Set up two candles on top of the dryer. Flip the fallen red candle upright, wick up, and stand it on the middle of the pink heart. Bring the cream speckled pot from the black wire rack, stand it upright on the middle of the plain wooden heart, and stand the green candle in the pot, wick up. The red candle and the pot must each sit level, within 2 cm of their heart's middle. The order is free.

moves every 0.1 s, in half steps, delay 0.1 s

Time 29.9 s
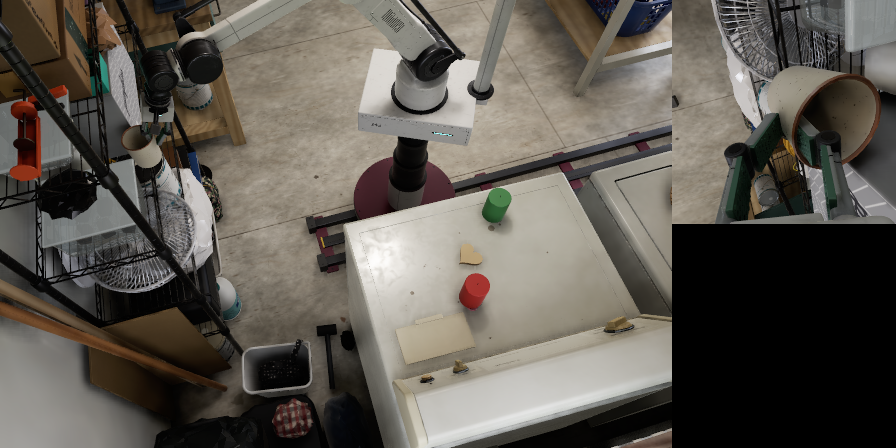C562 R373788470465593490410464475006e509704531

R625508515
R630512500500498500500
R633514486500496500500
R632518472501490499500
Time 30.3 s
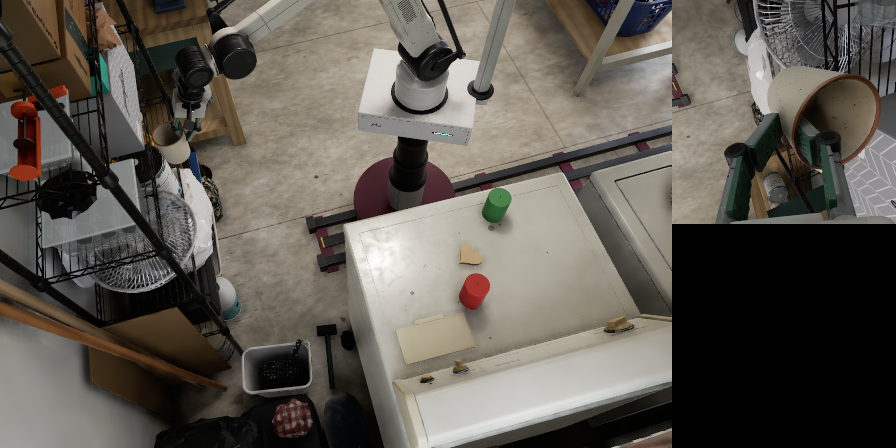C562 R391789473465593490410464474006e522697535

R632520461501482499500
R629522452501478499500
R626522447500476500500
R625522442500476500500
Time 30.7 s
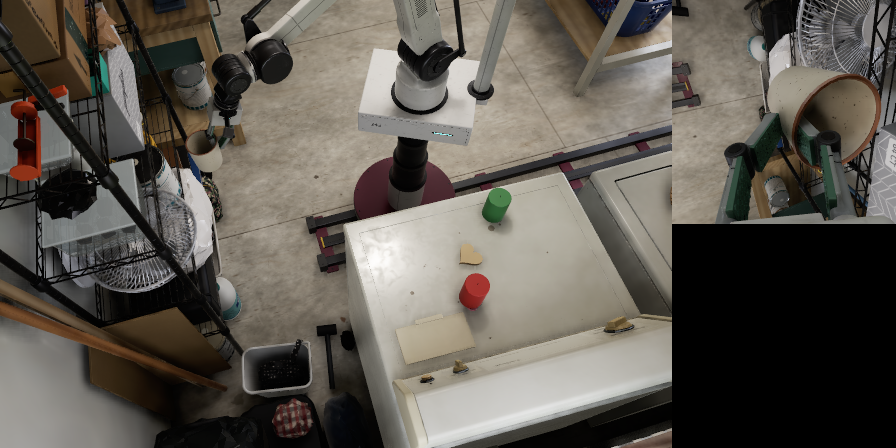C562 R414793467466593488413464467006e535692539

R623524441499476499500
R623524441499478499500
R623524441499478499500
R623522441500476500500
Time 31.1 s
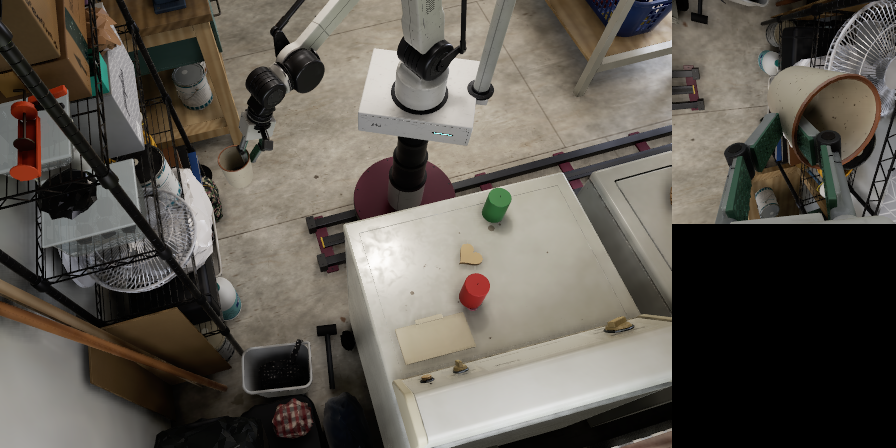C562 R438798456468593483419464454006e546690542

R623522441500476500500
R623522441500476500500
R623522441499476499500
R625522440499476499500
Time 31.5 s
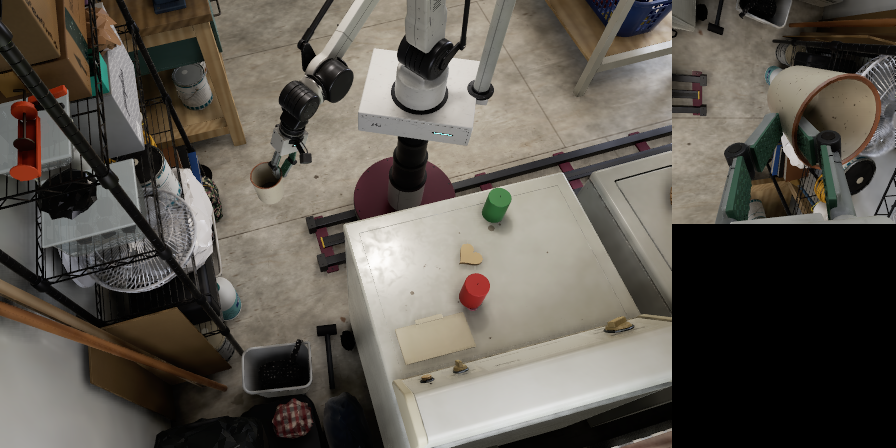C562 R457801447470593479425464444006e551689544

R625522440499476499500
R625522440499476499500
R625522440499476499500
R623522441499476499500
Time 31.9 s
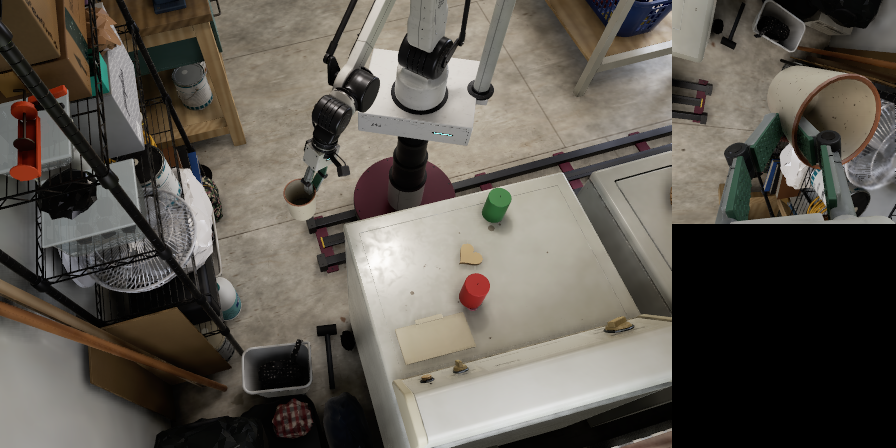C562 R481806435474593475435464433006e555688545

R622522440500478500500
R623522441501478499500
R626522444501476499500
R629522449499476499500
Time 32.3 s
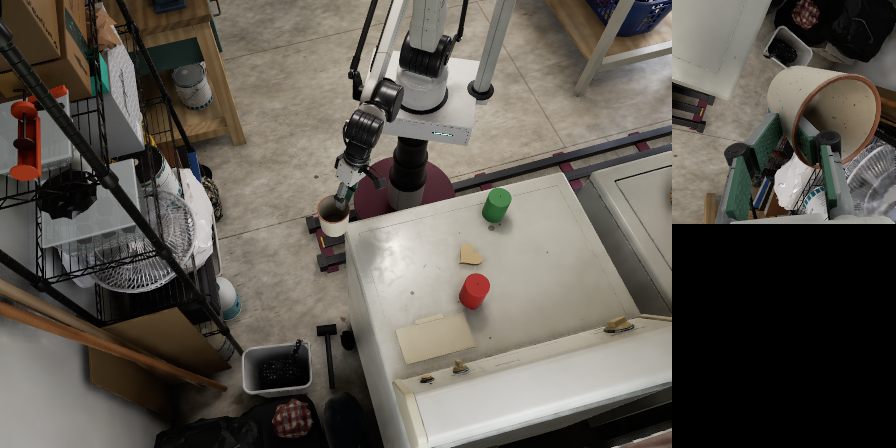C562 R500809427477593472444464426006e556689542

R629522455499476499500
R632522463499476499500
R634522470499476499500
R635522480499476499500
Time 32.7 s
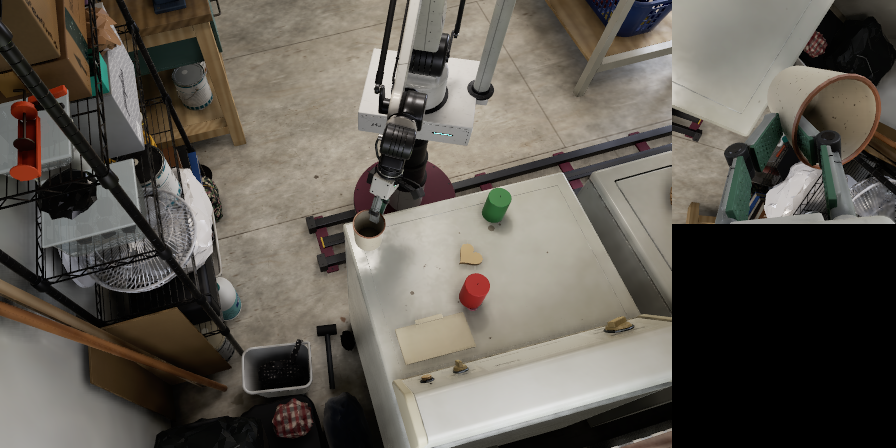C562 R525814418482593469456464418006e558689539

R636522489499476499500
R637522499500476497500
R637524504501476499500
R635522510501478499500
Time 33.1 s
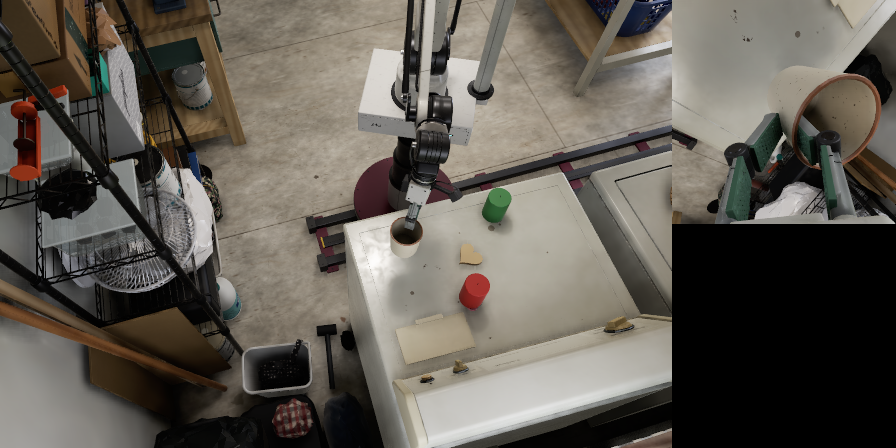C562 R549818417487593466468464412006e561689537

R632524513500478500500
R623526513499478499500
R613530515499480499500
R602534512500486497500
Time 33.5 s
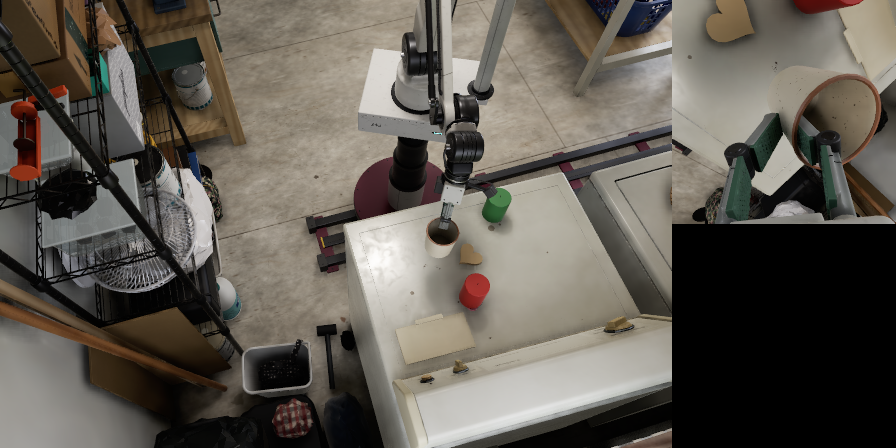C562 R569822419490593465478464409006e564689536

R589540511
R575544508
R560550507500498500500
R544550506
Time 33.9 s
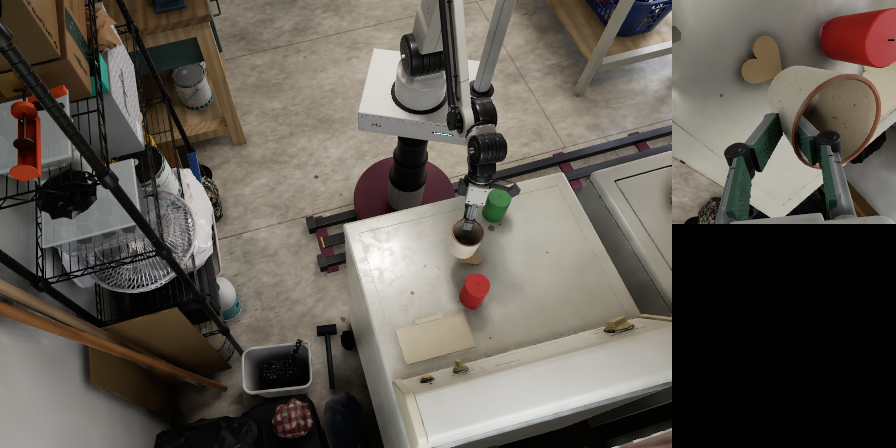C562 R585829421493593465484464408006e568691530

R528550505
R514546503
R506540500
R501524501
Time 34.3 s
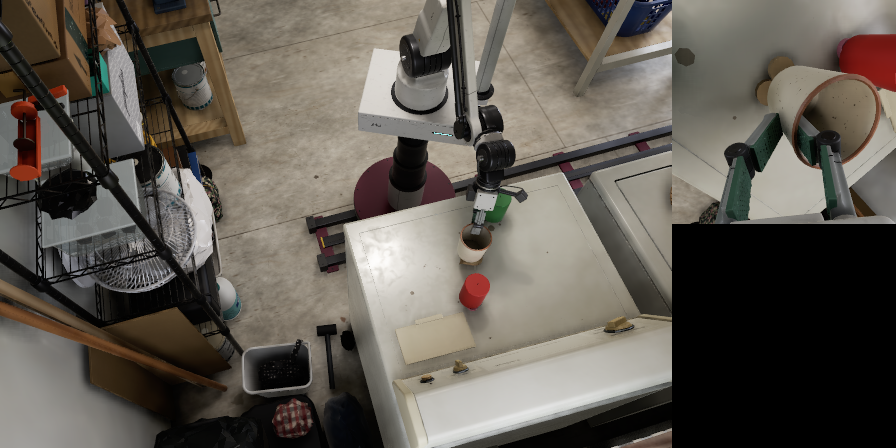C562 R591839422493593465484464408006e572694520

R500510500
hold
hold
hold
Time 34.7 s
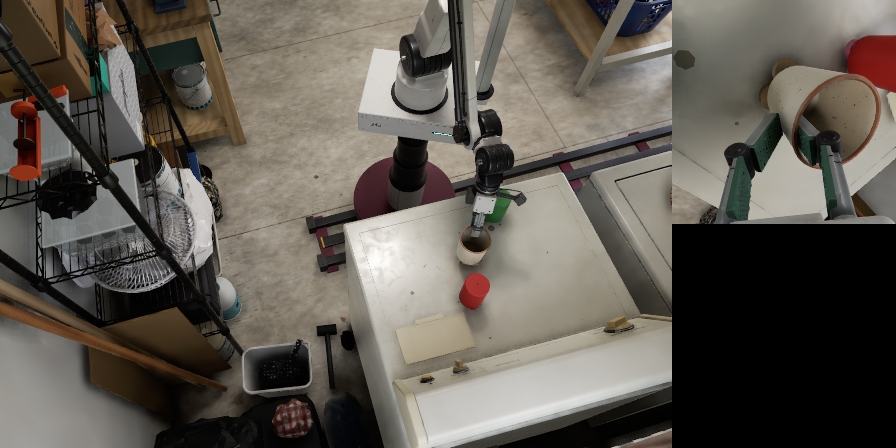C562 R591841422493593465484464408006e573695519

R500502500
R500506500
R500510500
R500510500
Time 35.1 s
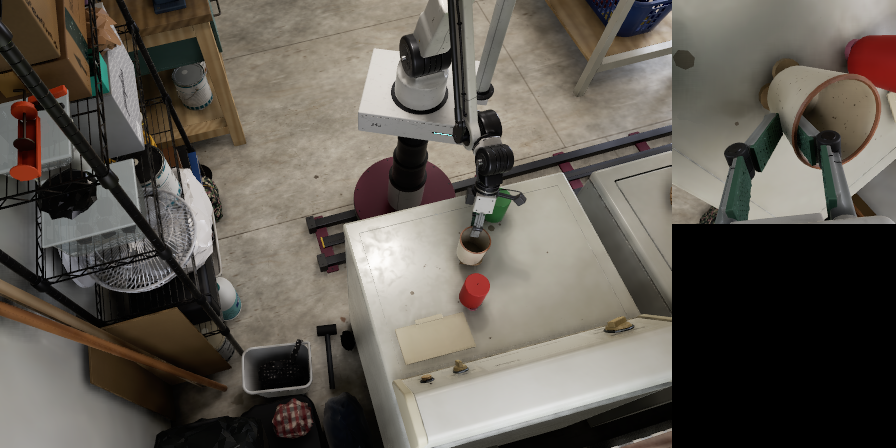C562 R591841422493593465484464408006e573695518

R499510501
R499512501
R499512501
R500512500
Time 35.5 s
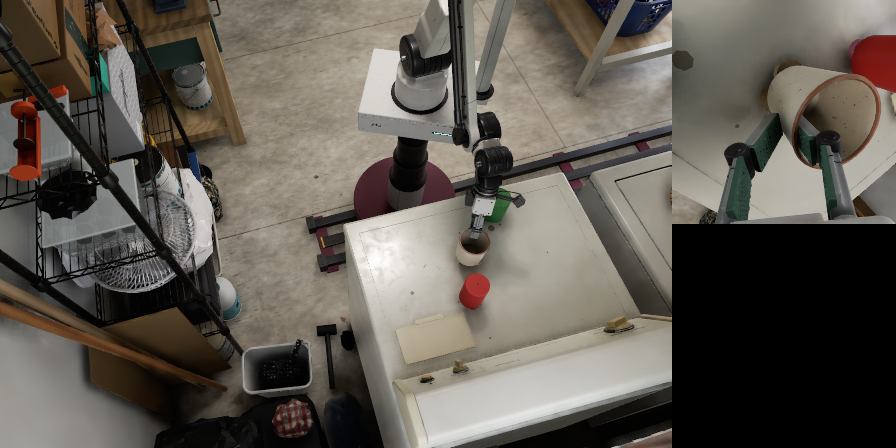C562 R591843422493593465484464408006e573696516

R499510499
hold
R500504500
R501504501
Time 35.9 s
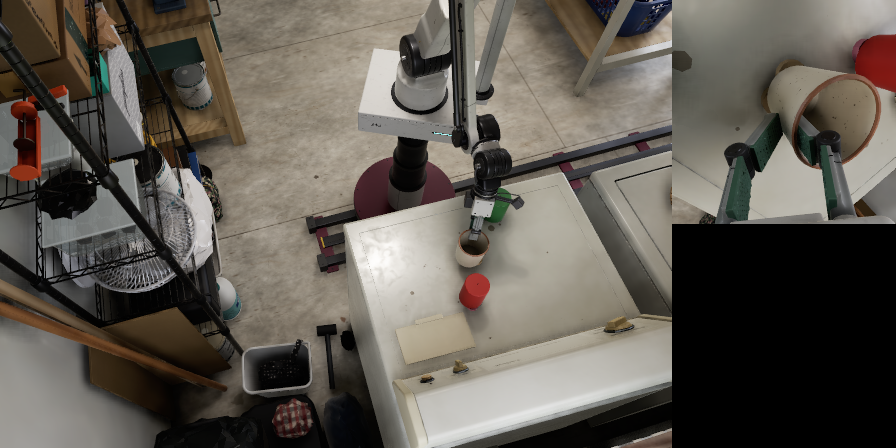C562 R591846421493593465484464408006e574697514

R501506501
R500498500
hold
hold
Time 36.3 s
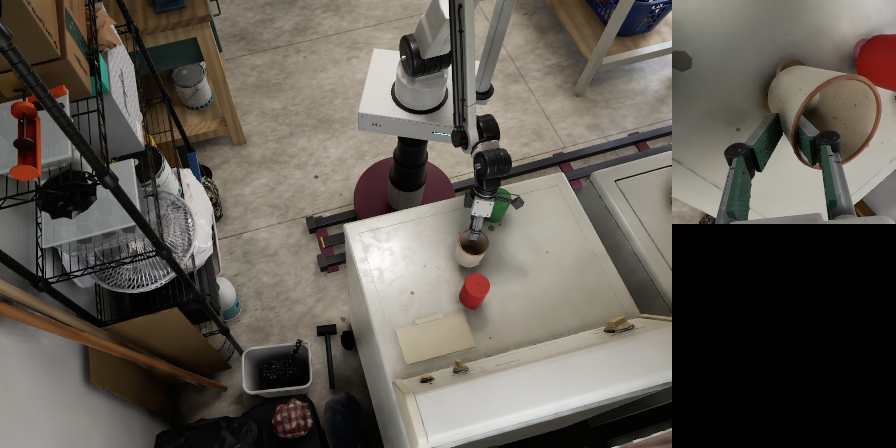C562 R591846422493593465484464408006e574697514

hold
hold
hold
R500500500499500499540
R500500500499500499540
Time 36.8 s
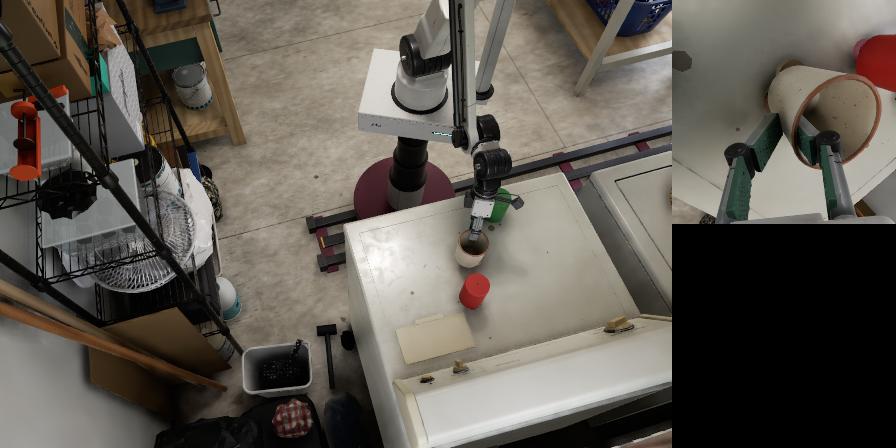C562 R591846421493593465484464408006e574697514

R500500500500500500540
R500500500500500500540
R500500500500500500540
R500500500500500500540
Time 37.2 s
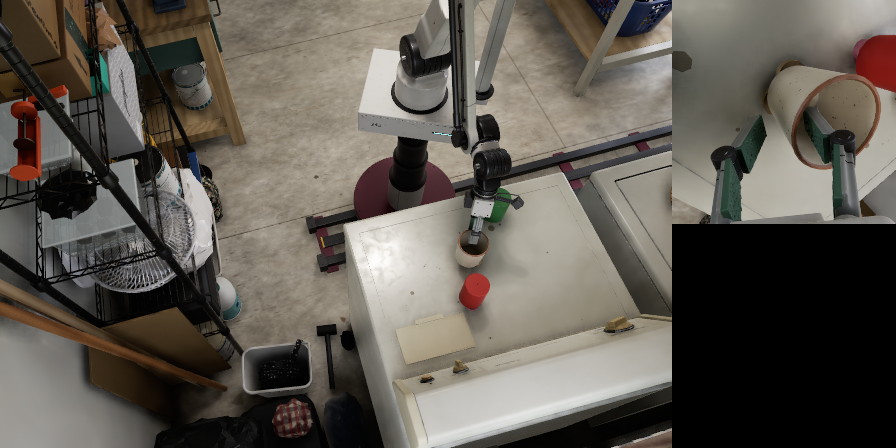C562 R591846421494593465484464408053e574697514

R500500500500500500534
R500500500
hold
hold
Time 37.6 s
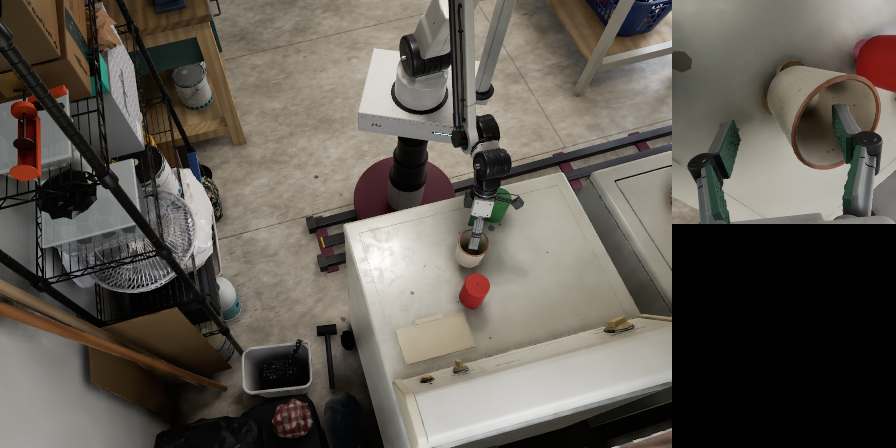C562 R591846421494593465484464408087e574697514

R500496500
R500476503
R500452503
R500426506504498499500
R503410508510498498500
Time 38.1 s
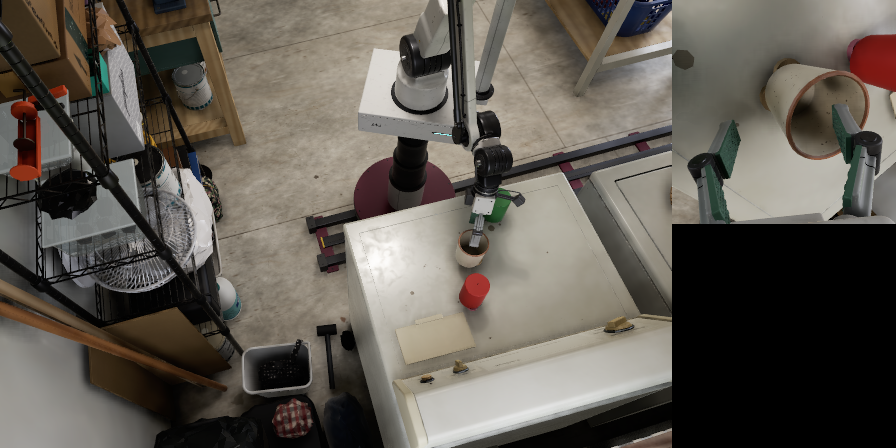C562 R591839422494594465484465408087e572694521

R513404521516496498500
R529408539523494497500
R549430561525492497500
R567454578527492495500
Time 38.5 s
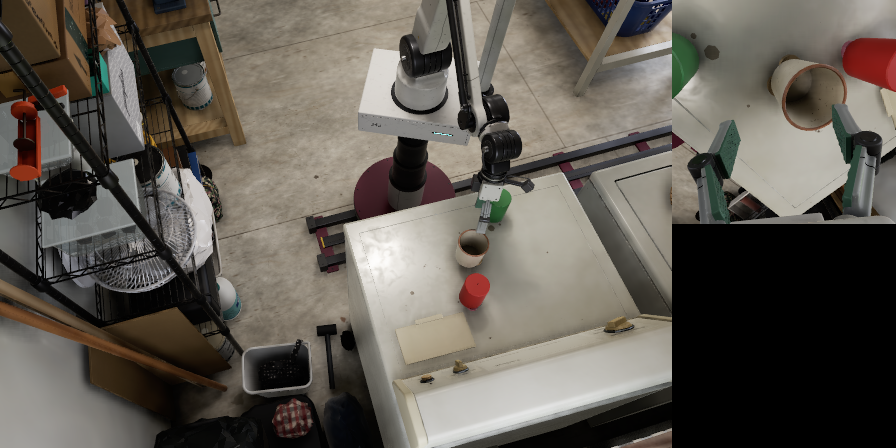C562 R595823428496597477487476404087e568690535

R574476588527492495500
R577490590527492495500
R568504582525492497500
R561516570523494497500
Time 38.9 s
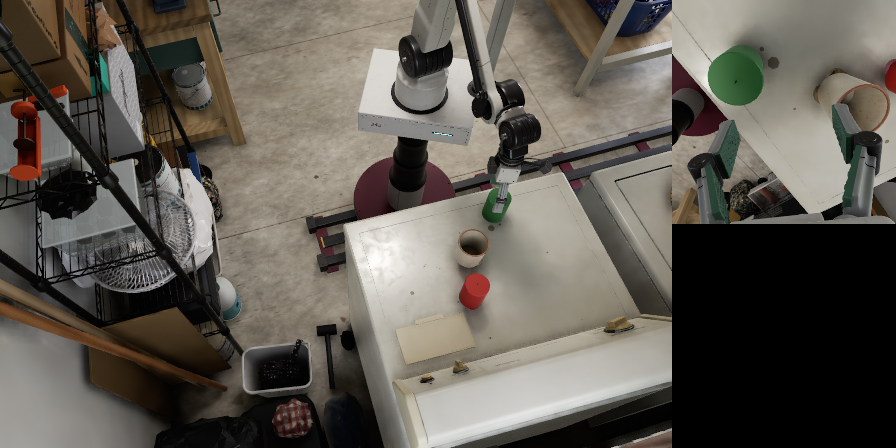C562 R606820441499599490490489401087e568689540

R542530549517496497500
R527538529511498497500
R512530514
R506516506
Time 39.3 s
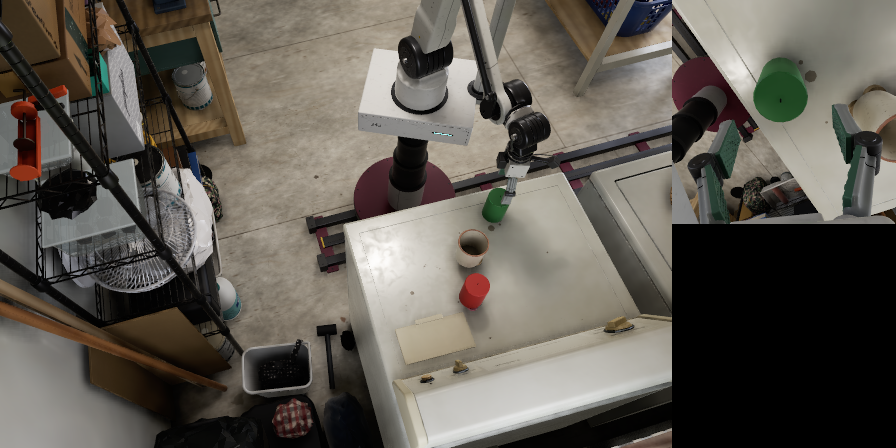C562 R613825449500600498493498400087e570689538

hold
hold
hold
R500518500501498499507
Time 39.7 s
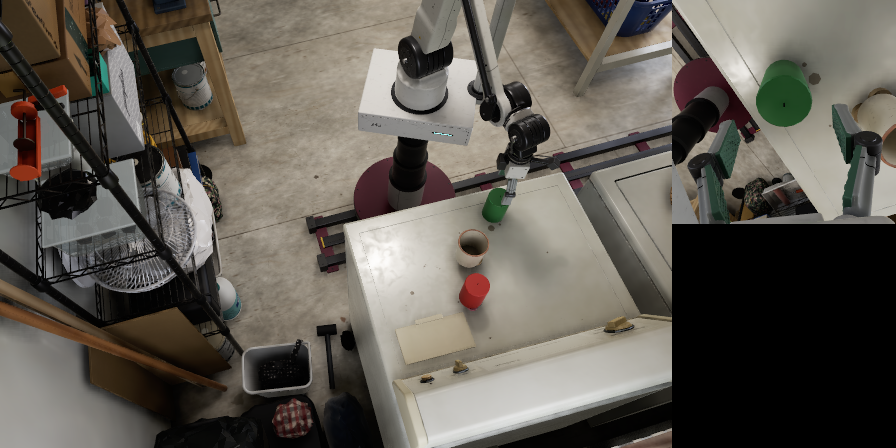C562 R613826449500600499493499400087e571690537

R500536500
R501554499503498500500
R501560499
R500554500
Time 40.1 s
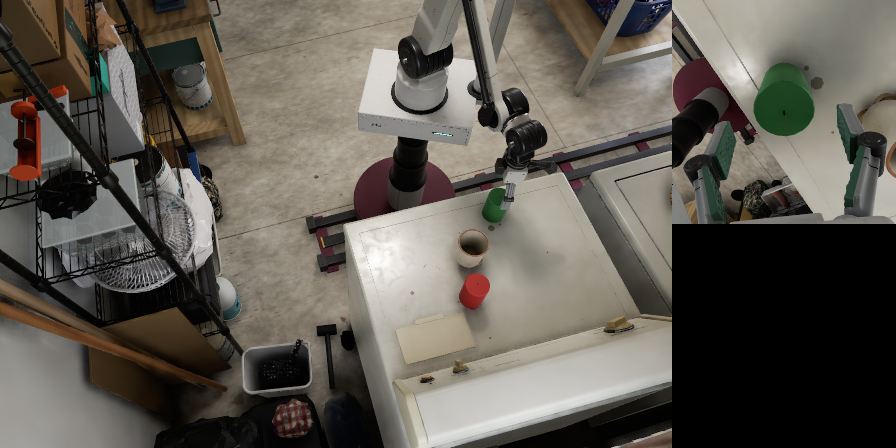C562 R613833449501600500493500400094e573691533

R500546500
R500528500
hold
hold
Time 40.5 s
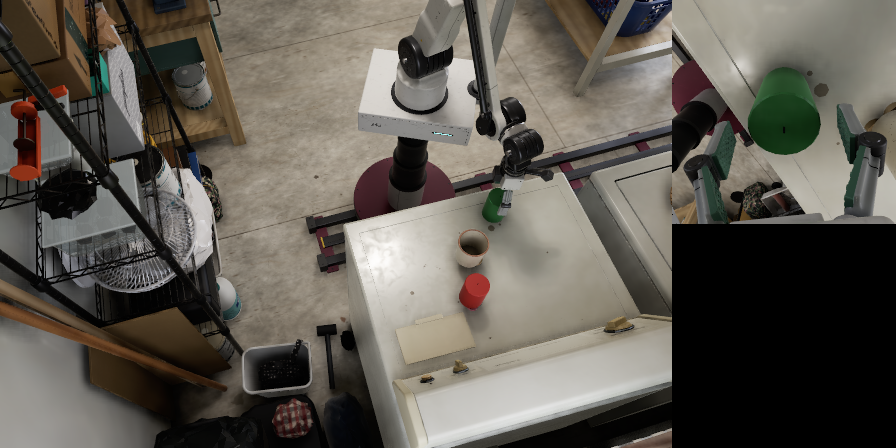C562 R613840449500600501494501400094e576693525

hold
R500500500500500500460
R500500500500500500460
R500500500500500500460
R500500500500500500460
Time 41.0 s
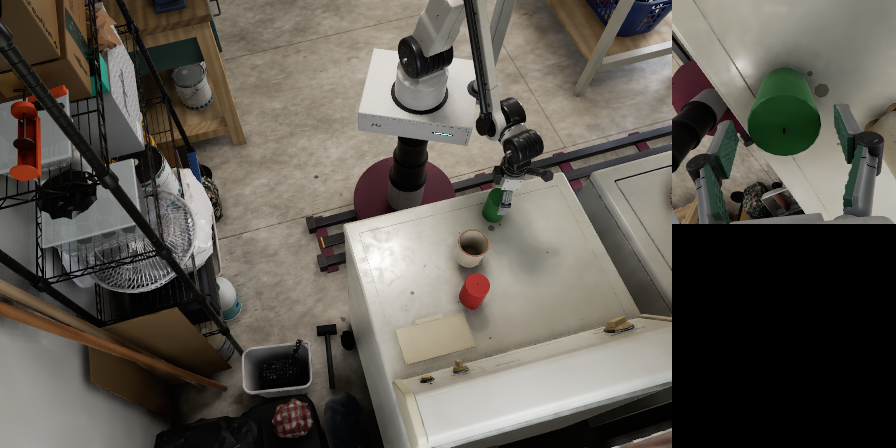C562 R613840449500600501494501400085e577693525

R500500500500500500460
R500500500500500500490
R500500500500500500490
R500500500500500500490
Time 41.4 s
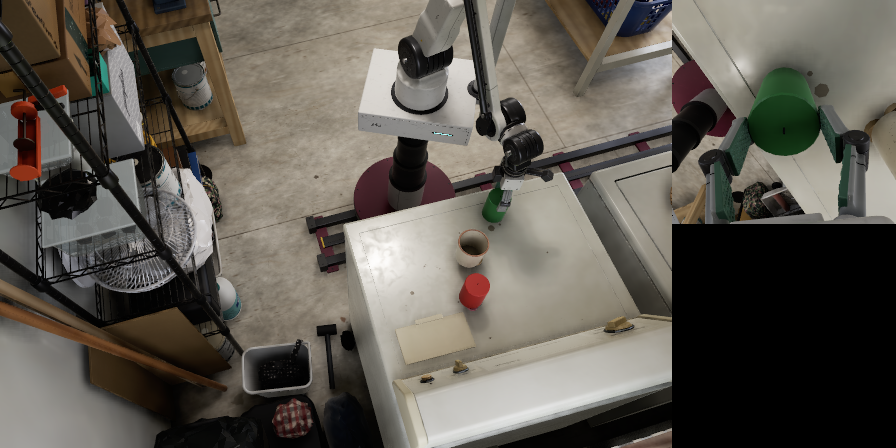C562 R613840449500600501494501400065e577693525

hold
hold
hold
hold
R499472496
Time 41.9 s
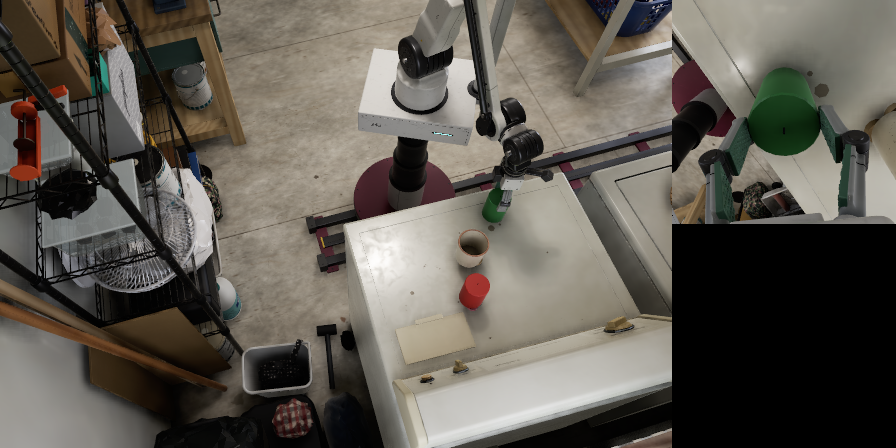C562 R613840449500600501494501400065e577693525

R493444490
R485412478500504500500
R475396465499508501500
R468388450499512501500
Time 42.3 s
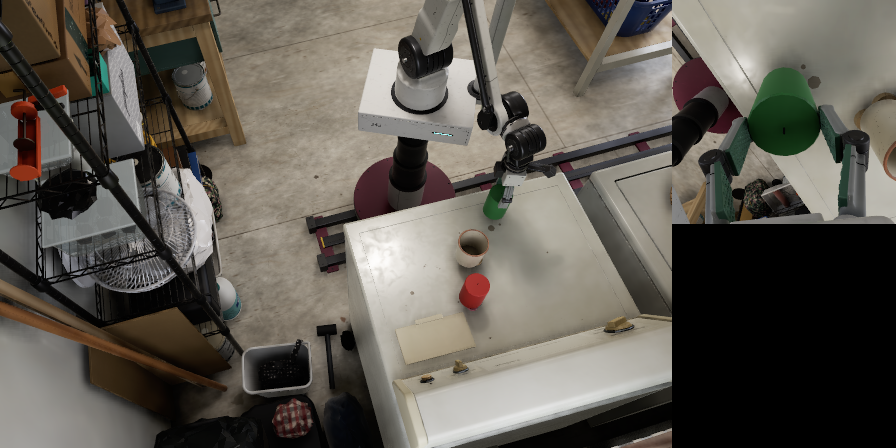C562 R612830447500600501493501400065e574691530

R462386441499514501500
R455396429499514499500
R447410416499514499500
R439436402499512501500
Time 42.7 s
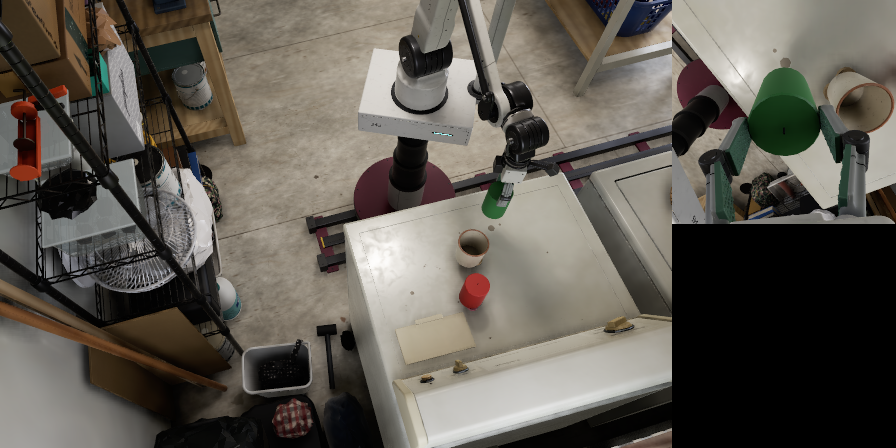C562 R605811436500600500485501401065e568689538

R433460394499512501500
R434488398499512501500
R442506408499510501500
R458526434
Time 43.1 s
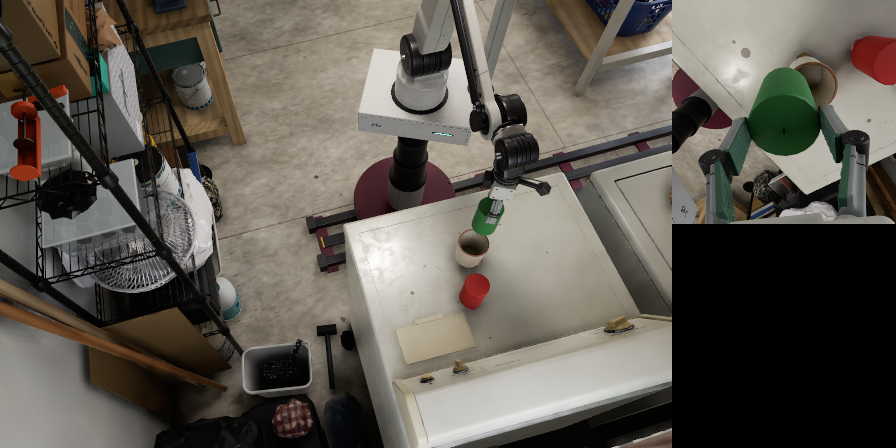C562 R593805417500600500477500403065e568691528

R474536458
R487530479
hold
R499502499
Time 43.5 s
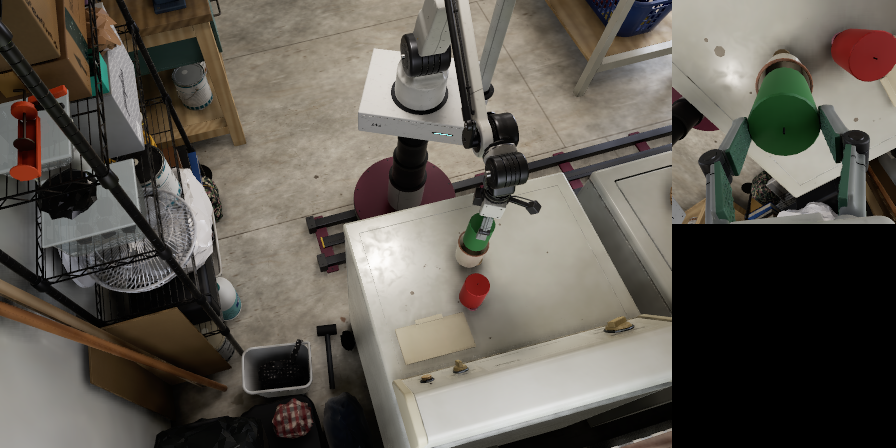C562 R589810411500600500476500403065e568693522

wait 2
R499502501501500499500
R499508501
R499518501
R499526501501500499500
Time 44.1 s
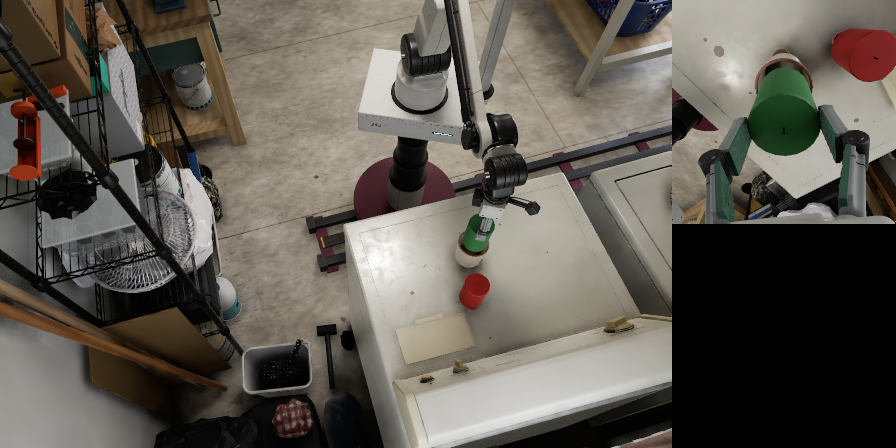C562 R589812411500600500476500403065e568694521

R499536501
R500542500
R500550500
R500554500
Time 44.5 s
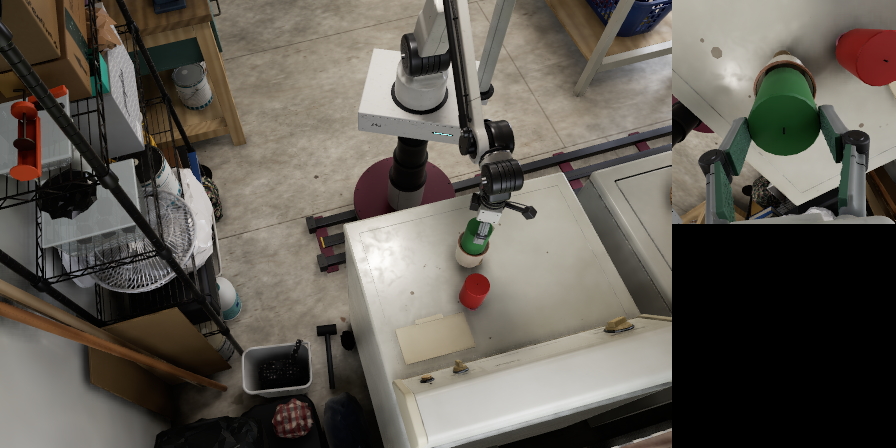C562 R589817412501600501476501403065e569695518

R500558500
R500558500
R500552500
R500544500
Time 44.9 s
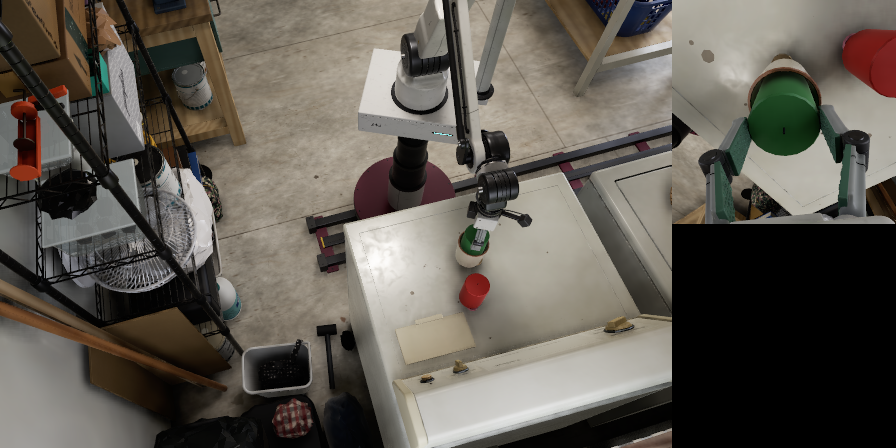C562 R589827412501600501476501403065e570697512

R500534500
R500526500
R500518500
R500512500
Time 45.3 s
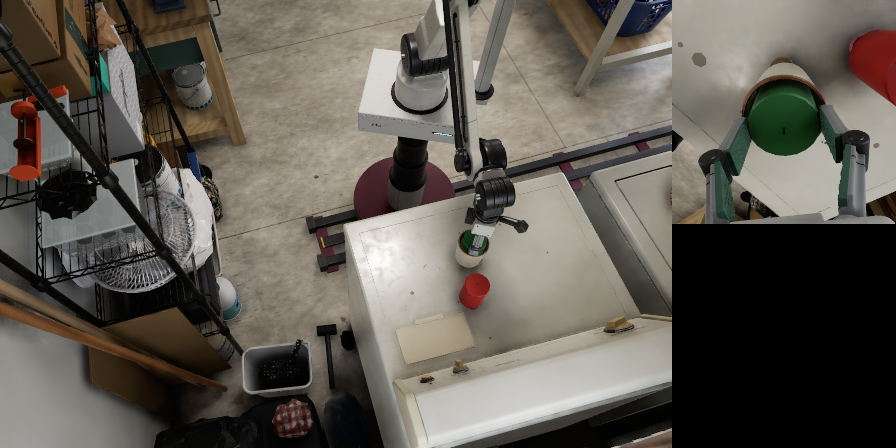C562 R589835412501600501476501403065e571700507

hold
R500502500
hold
hold
R500502500500500500524
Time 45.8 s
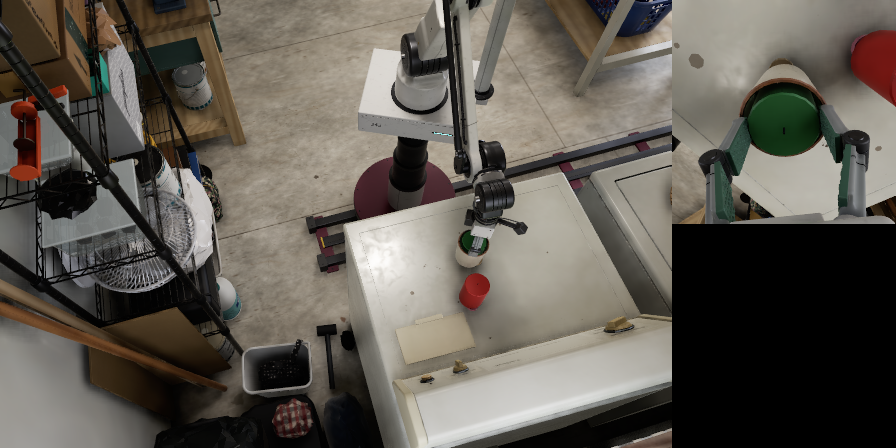C562 R589836411501600501476501403065e571700506

hold
hold
hold
hold
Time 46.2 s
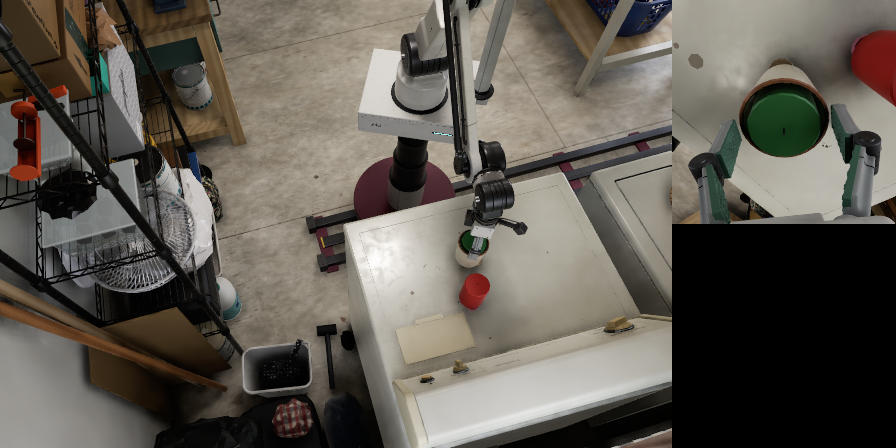C562 R589836411501600501476501403090e571700506

hold
R499488501
R500466503
R499440507496500499500
R499420513490500499500
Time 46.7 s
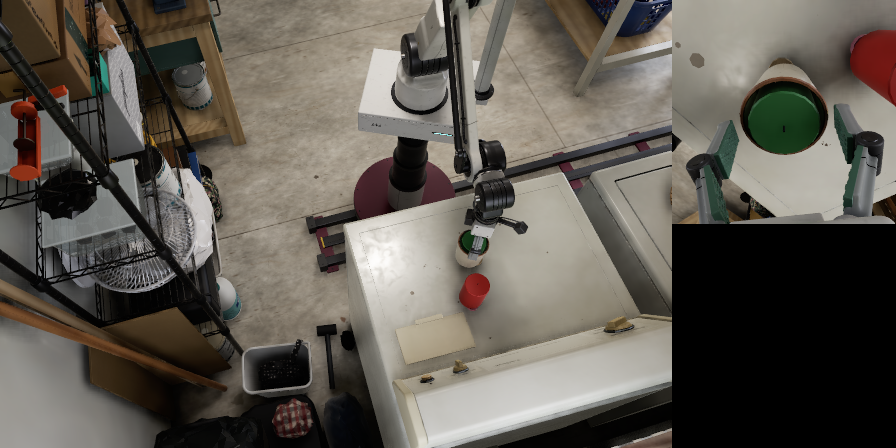C562 R589834412501600501476501403090e571699508

R496408521482500496500
R495404531474500495500
R494408538472500495500
R492416540472500495500
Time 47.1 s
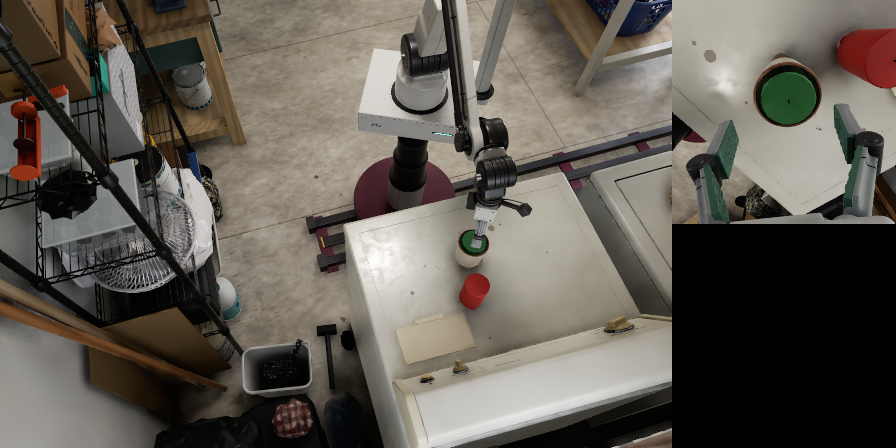C562 R589820415502600492476493403090e568693523

R494430538476500496500
R495444534479500496500
R495462526486500497500
R497480514490500499500
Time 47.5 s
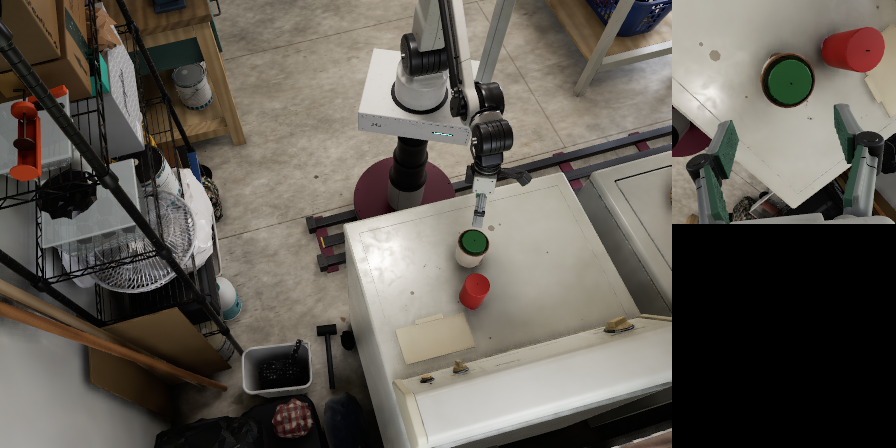C562 R587806421505597477476479405090e564688544

hold
hold
hold
hold
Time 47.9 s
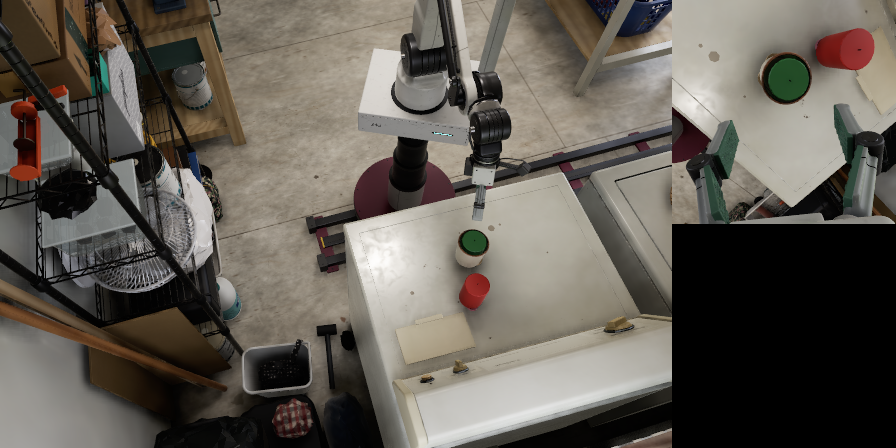C562 R587804423505596473475475406090e563688549

hold
hold
hold
hold
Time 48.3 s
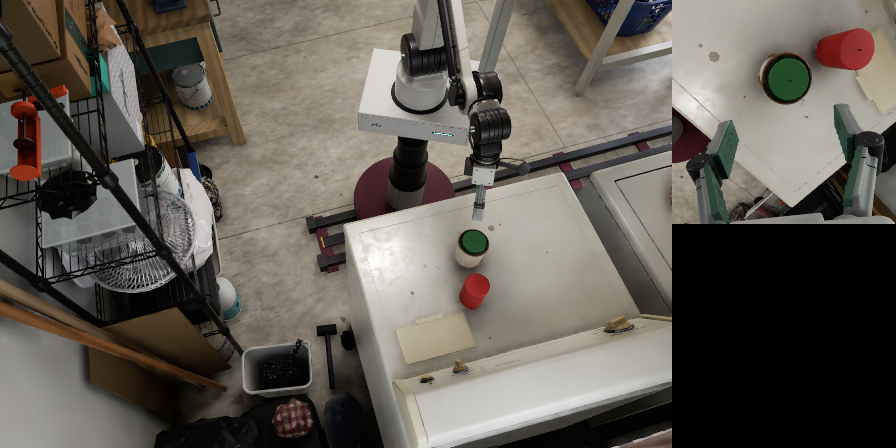C562 R587804423505596473475475406090e563688549

hold
hold
hold
hold
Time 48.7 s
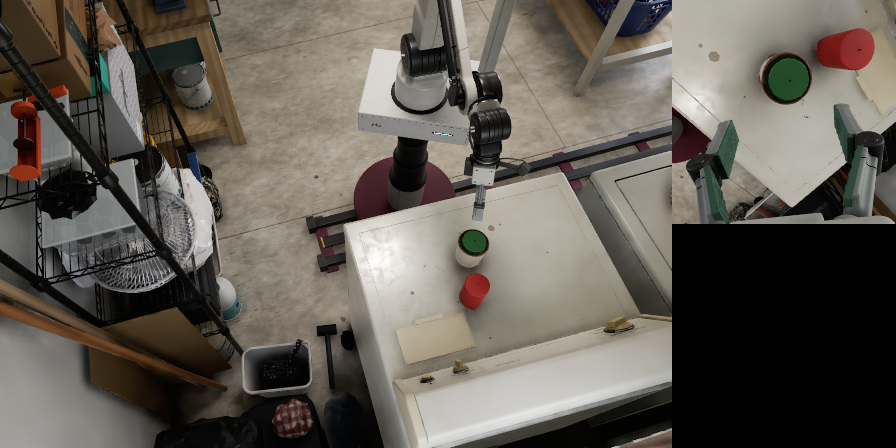C562 R587804423505596473475475406090e563688549

done
